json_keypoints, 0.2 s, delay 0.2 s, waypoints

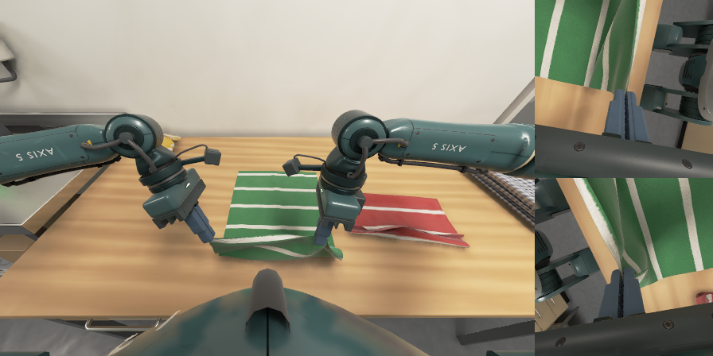R 302 -106 943, -24 11 -96, 96 -15 -26, 3. L 301 119 953, -29 -38 -88, -95 0 31, 2. Base. Head 0 43. Camera 112 0 1281, 73 0 -68, 0 -100 0
{"right": {"points": [331.1, -119.2, 1058.5, 291.5, -104.1, 945.6, 313.0, -107.5, 939.9]}, "left": {"points": [335.7, 164.3, 1058.9, 291.0, 118.6, 956.8, 311.6, 118.7, 950.0]}, "base": [0.0, 0.0, 0.000], "head": [0.001, 0.752]}

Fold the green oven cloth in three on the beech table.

{"right": {"points": [310.9, -118.3, 1046.9, 271.1, -104.3, 934.1, 291.3, -105.3, 928.8]}, "left": {"points": [314.1, 165.9, 1043.7, 265.4, 120.1, 943.6, 284.1, 120.1, 936.5]}, "base": [0.0, -0.1, 0.000]}
